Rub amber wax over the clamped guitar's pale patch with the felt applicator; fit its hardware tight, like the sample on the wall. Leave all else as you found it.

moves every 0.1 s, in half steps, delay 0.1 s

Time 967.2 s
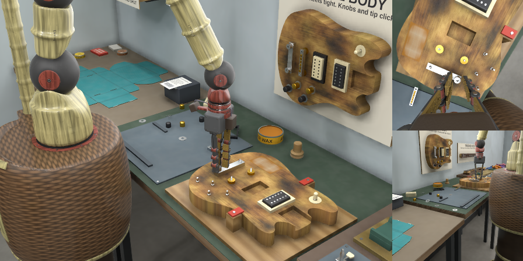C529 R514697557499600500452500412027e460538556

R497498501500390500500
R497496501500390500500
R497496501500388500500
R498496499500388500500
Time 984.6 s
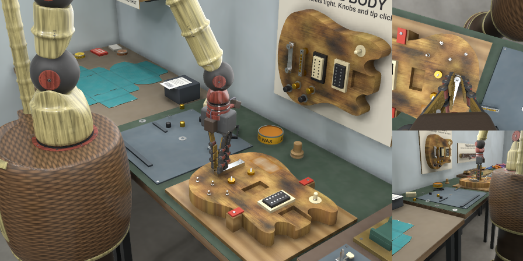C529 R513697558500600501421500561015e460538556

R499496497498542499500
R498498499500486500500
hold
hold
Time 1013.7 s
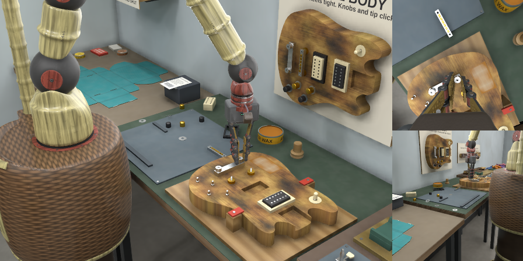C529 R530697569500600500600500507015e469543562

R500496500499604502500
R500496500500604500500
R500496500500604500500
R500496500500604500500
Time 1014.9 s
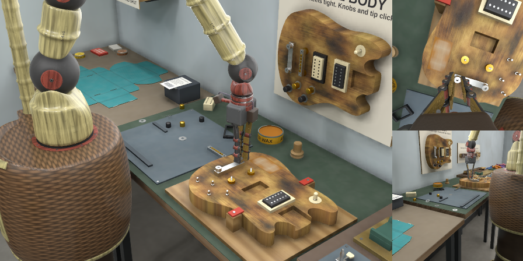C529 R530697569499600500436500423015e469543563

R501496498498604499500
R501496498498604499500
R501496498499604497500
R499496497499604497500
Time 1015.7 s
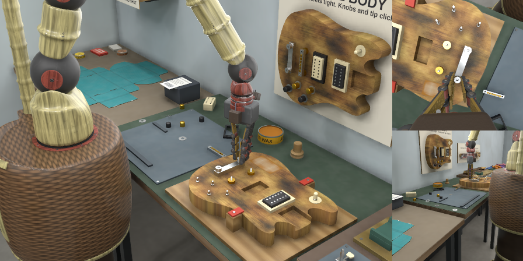C529 R530697570500600500423500563015e469543563

R499496497498582499500
R499496497500556500500
R499496497500510500500
R499496497500462500500
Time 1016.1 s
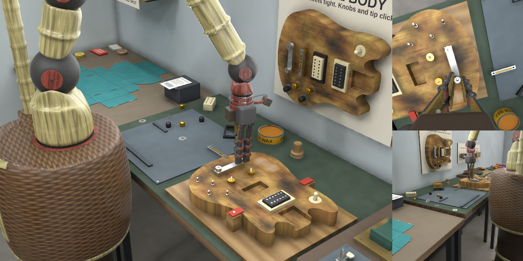C529 R530697569500600500464500593018e469543563

R498498499500424500500
R497498501500400500500
R497498501500390500500
R496496500500388500500
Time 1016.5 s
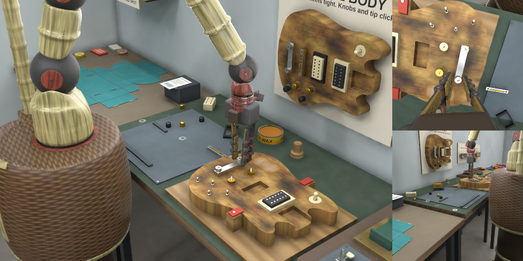C529 R531697569500600500418500557028e469543563

R497496498500390500500
R498496499500390500500
R498498499500388500500
R498498499502388501500
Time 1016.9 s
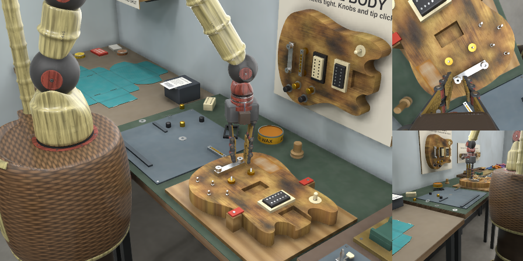C529 R530697569500600500401500488028e469543563

R498496499502390501500
R498496499500390500500
R498496499500388500500
R497498501500388500500
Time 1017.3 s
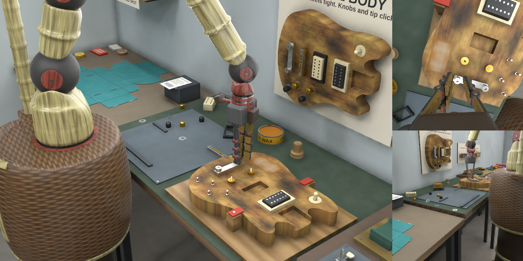C529 R530697569500600500451500413028e469543562

R500496500501390498500
R498498499500390500500
R498496499500388500500
R497496501500388500500
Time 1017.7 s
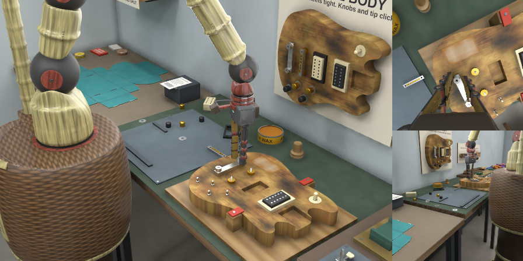C529 R531697569500600500532500405028e469543562

R497496501500388500500
R499498502500388500500
R500498500500390500500
R498496499500390500500
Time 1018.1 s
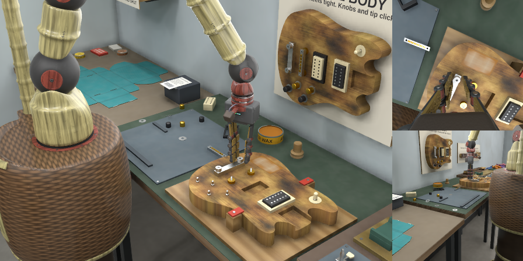C529 R531697569500600500587500451028e469543563

R497496501500388500500
R497496501500388500500
R497498501500390500500
R497498501500390500500
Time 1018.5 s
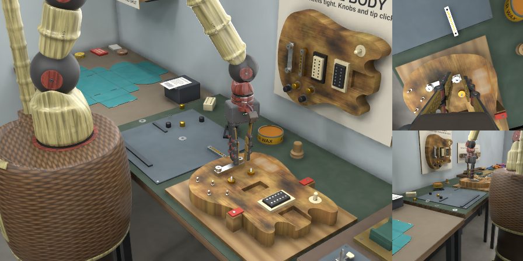C529 R531697569500600500591500541028e469543563

R497498501500388500500
R498496499502392501472
R498496499502412501500
R497496501500438500500
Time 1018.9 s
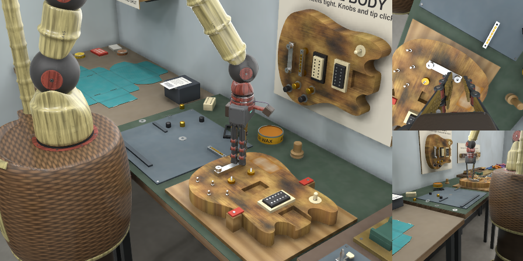C529 R531697569500600500534500594028e469543563

R497498501500466500500
hold
hold
hold
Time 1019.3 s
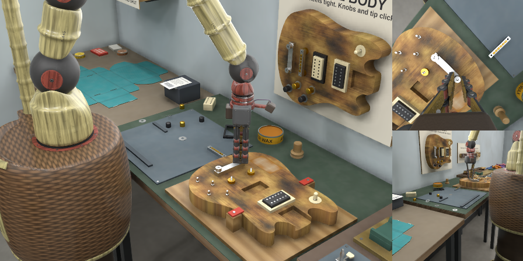C529 R531697569500600500513500599017e469543563

hold
hold
hold
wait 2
R498496499500522500500
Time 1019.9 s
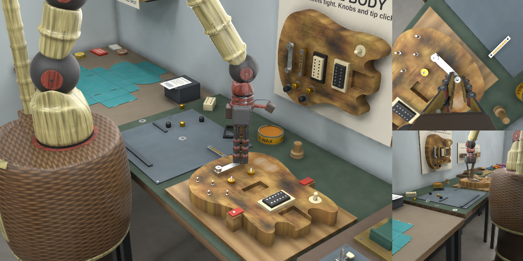C529 R531697569500600500513500599016e469543563

R498496499498550499500
R498496499498578499500
R498496499500598500500
R498496499500608500500
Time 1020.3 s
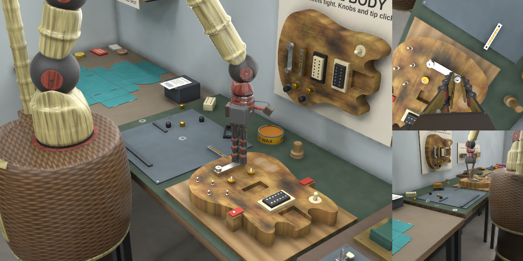C529 R531697569500600500546501589016e469543563

R498496499500612500500
R498496499498612499500
R500496500498612499500
R500496500500612500500
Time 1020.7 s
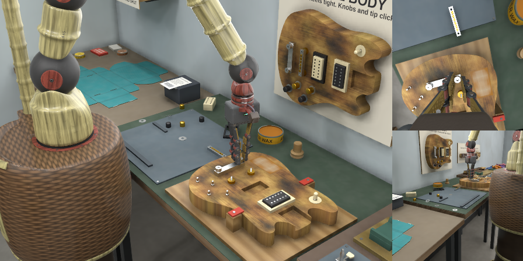C529 R530697569500600500596500527016e469543563

R500496500501610498500
R500496500501610498500
R501496498500612500500
R503496499500612500500
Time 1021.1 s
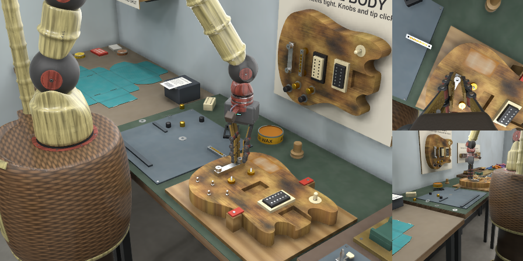C529 R530697569500600500585500447015e469543563

R503496499498612499500
R503496499499612497500
R501496498499612497500
R501496498499610497500
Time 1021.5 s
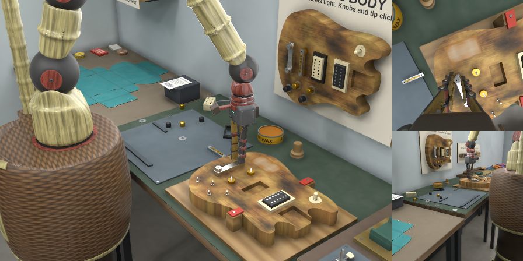C529 R530697569499600500518500402015e469544563

R503496499499610497500
R503496499501612498500
R503496499501612498500
R504496497498612499500
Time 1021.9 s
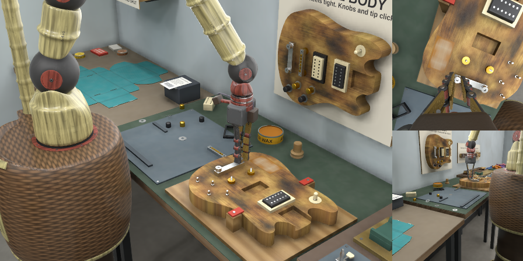C529 R530697569500600500448500415015e469543562

R504496497498612499500
R504496497499612497500
R502496497499610497500
R502496497498610499500
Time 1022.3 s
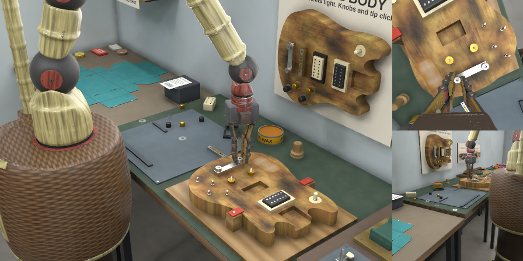C529 R530697569499600500402499482015e469544563

R502496497498612499500
R502496497498612499500
R502496497499608497512
R502496497498588499500
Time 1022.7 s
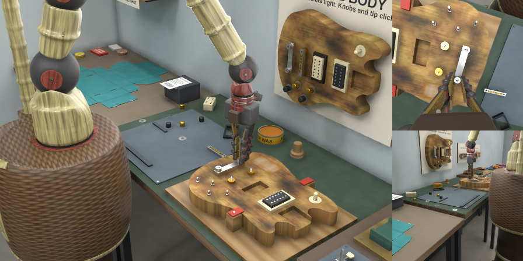C529 R530698569499600500427499568015e469544563

R502496497498560499500
R502496497498512499500
R499498497498464499500
R497498501500426500500
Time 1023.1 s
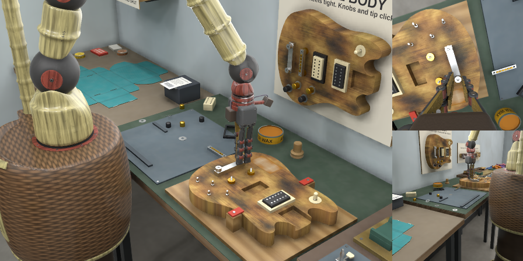C529 R531697569500600500464500593021e469544562

R496496500500404500500
R497496498501394498500
R497496498500392500500
R498496499500392500500
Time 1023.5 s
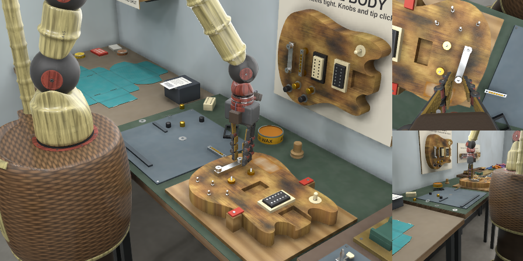C529 R531697569500600500419500558027e469543562

R499496502500392500500
R497498501502392501500
R498498499502392501500
R499496497500392500500
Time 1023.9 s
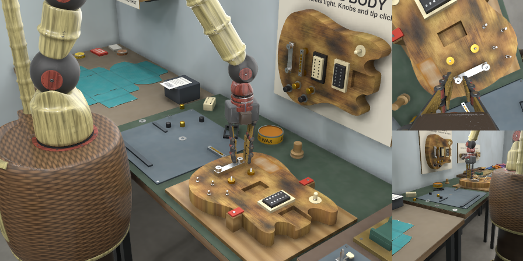C529 R531697569500600500404500471027e469543563

R498496499500392500500
R497496501500392500500
R497496501500392500500
R498496499500392500500
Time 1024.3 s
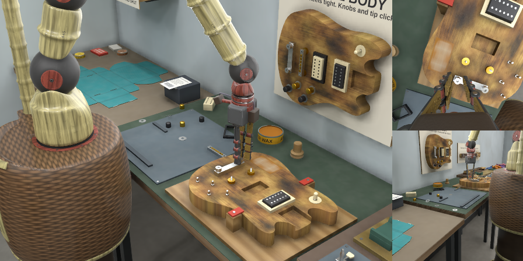C529 R531697569500600500455500411027e469543562

R498498499500392500500
R498498499500392500500
R497496501500392500500
R499496502500392500500
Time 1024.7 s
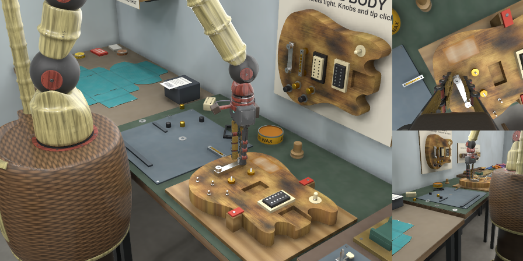C529 R531697569500600500533500406027e469544563

R500496500500396500473
R498498499502414501500
R497498501502438501500
R497496501500468500500
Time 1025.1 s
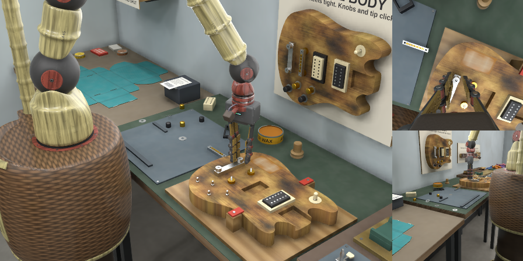C529 R531697569500600500585500447027e469544562

hold
R501496498499498497500
hold
hold
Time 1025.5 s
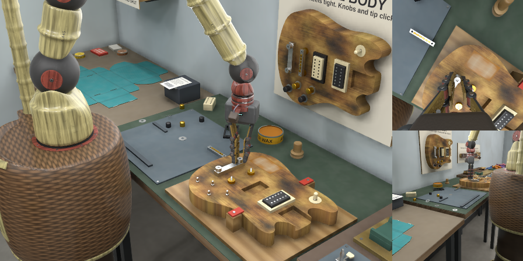C529 R530697569499600500594500467016e469544563

R501496498500502500500
hold
hold
R501496498500522500500
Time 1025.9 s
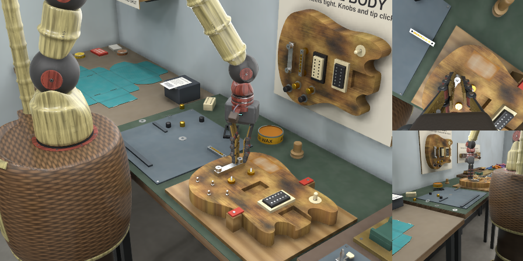C529 R530698569499600500594500467015e469544563

R501496498500546500500
R501496498500570500500
R501496498498590499500
R501496498498600499500
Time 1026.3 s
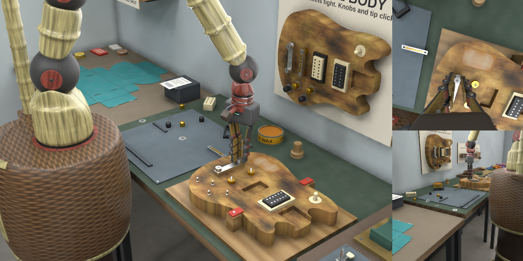C529 R530698569499600500575501434015e469544563

R501494498499602497500
R501494498499602497500
R501494498501602498500
R501494498500602500500
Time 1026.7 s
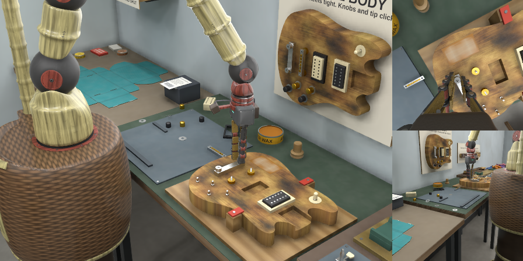C529 R530698569499600500520500402015e469544563

R501494498498602499500
R501494498498602499500
R501494498499602497500
R501494498499602497500
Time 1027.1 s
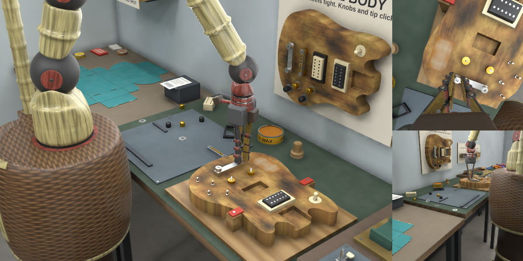C529 R530698569499600500448500415015e469544562

R501494498498602499500
R501494498498602499500
R501494498498602499500
R501494498499602497500
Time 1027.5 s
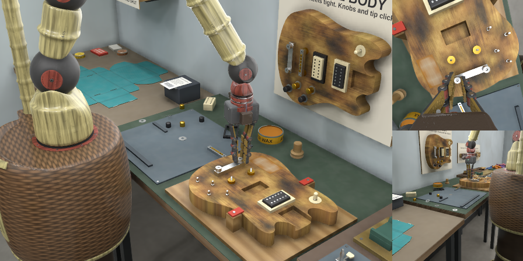C529 R530698569500600500402500481016e469543563

R501494498501600498500
R501494498500582500500
R501494498498562499500
R502496497498538499500
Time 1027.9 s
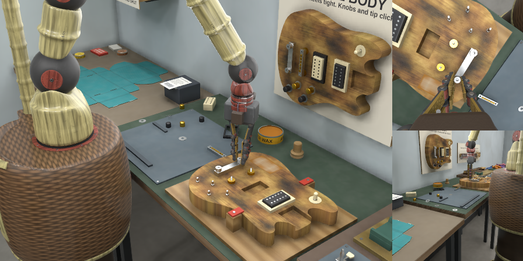C529 R530698570499600500410499543016e469543563

R501496498501520498500
hold
hold
R501494498498502499512
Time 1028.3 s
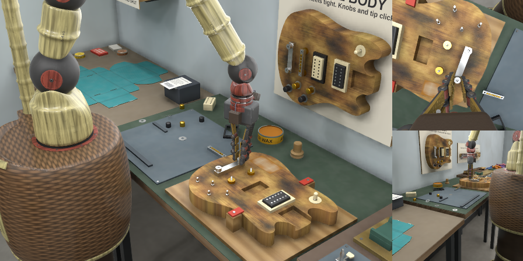C529 R530698569500600501416500554015e469543563

hold
hold
hold
hold
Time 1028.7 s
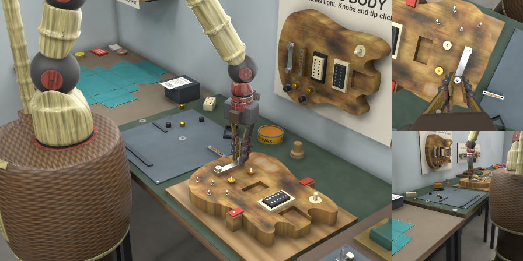C529 R530698569500600500416500554015e469543563

R501496498
hold
hold
hold
hold
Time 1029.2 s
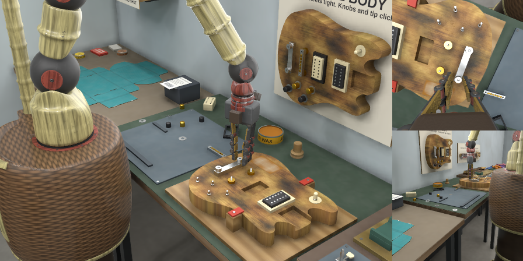C529 R531697569500600500416500555027e469543563

R497494501
R497490501
R498484499
R497478501500498500500
R493474508500492500500
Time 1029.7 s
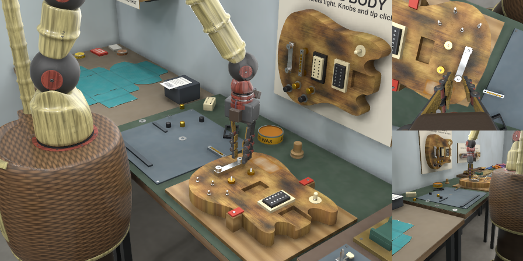C529 R531695569500600500416500555027e468542563

R488476521500482500500
R480484539500464500500
R472494558501448498500
R464508576503432499500
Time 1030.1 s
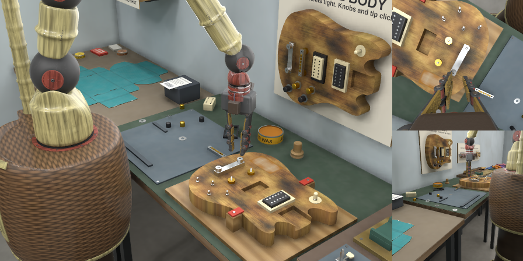C529 R528692575501600500407501537027e464540565

R459522589503420499500
R457536593500414500500
R459544589501416498500
R463544578503428499500
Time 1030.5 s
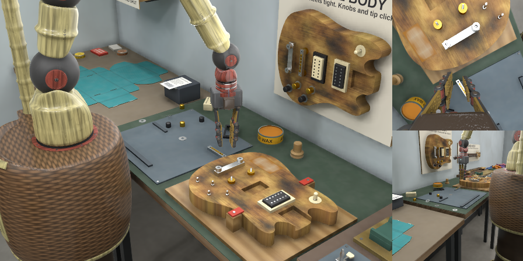C529 R521696592501600500401501486027e463541574

R470538561503442499500
R479526541503460499500
R487516523503476499500
R495506509503488499500
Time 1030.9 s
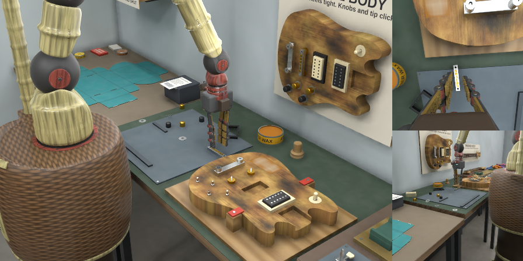C529 R515706607502600501418502443027e464546583

hold
hold
hold
hold
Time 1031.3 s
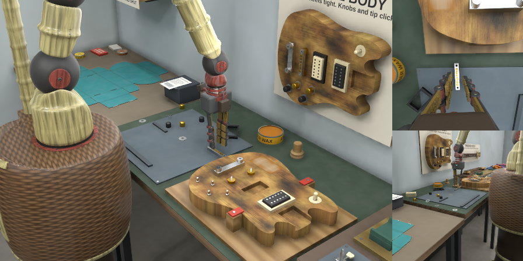C529 R514706608502600502420502440027e465547584

hold
hold
R500496496
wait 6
R498500499499500502500
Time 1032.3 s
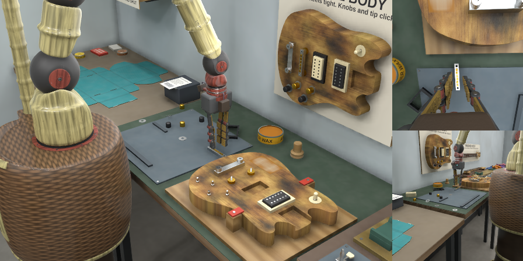C529 R515706608502600502420502441027e465547584

R500502500
R499506502496500503500
R497512501495500504500
R496516503497498505500
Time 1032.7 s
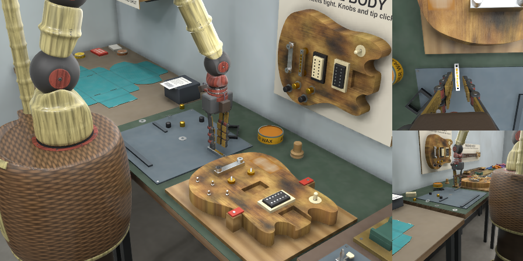C529 R515708608500600500420500441027e466548585

R498518503497498505500
R497518501
R498518499499500502500
R497514498
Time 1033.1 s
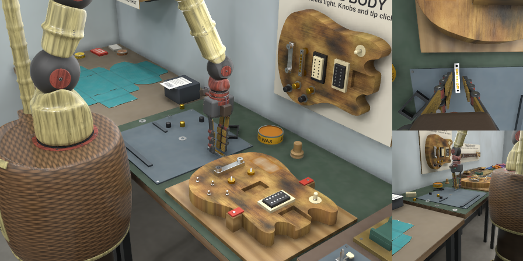C529 R514712609496600498420496440027e469552587

R499508497
R499502497
hold
R498498499500500500473
hold
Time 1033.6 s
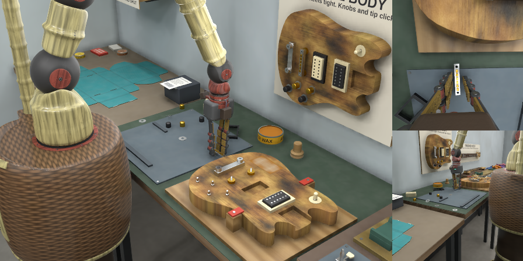C529 R514714609496600498420496440027e470554588

hold
R499496497
hold
hold
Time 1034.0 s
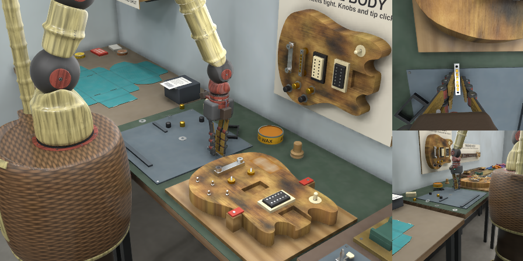C529 R514714609496600497420495440014e470554588

hold
hold
hold
hold
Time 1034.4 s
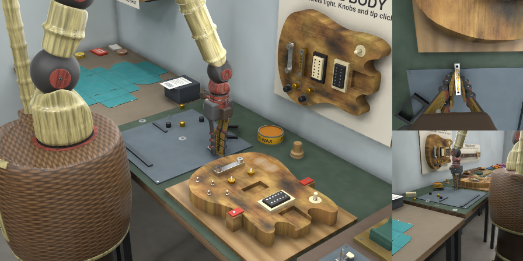C529 R514714609496600497420495440013e470554588

R499494497
R499490497
R499484497
R500478496500498500500
R503466486501490498500
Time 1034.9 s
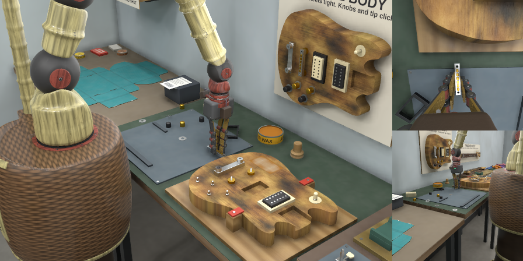C529 R514714609496600497420495440013e470553588

R508452473501480498500
R514438451502464501500
R519430428502448501500
R526432409502432501500
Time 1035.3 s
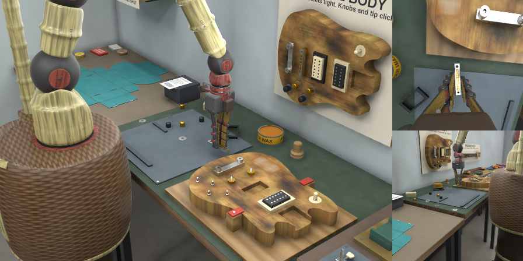C529 R516704603497600498431497428013e466546582

R529442395502420501500
R531460387502414501500
R533476383501412498500
R533490383501410498500
